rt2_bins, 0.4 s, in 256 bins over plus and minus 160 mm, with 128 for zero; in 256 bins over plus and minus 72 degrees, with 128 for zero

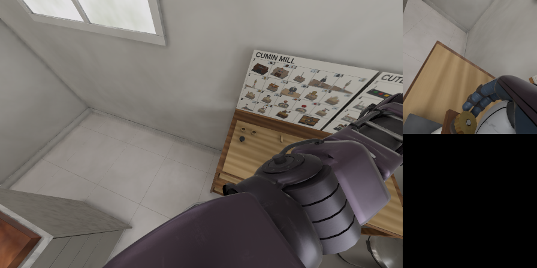R 96 -482 122, 0 0 -100, 94 35 0, 34, tips 13 16 104, 20 63 105, 5 63 105, -8 35 50, -18 34 46. Base. Head -30 57. Camera 109 -39 765, 47 -27 -84, -50 -87 0

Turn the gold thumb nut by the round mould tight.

0 128 128 128 128 128 145 145 128 128 128 128 128 128 128 128 128 128 128 130 128 127 129 128 128 128 128 128
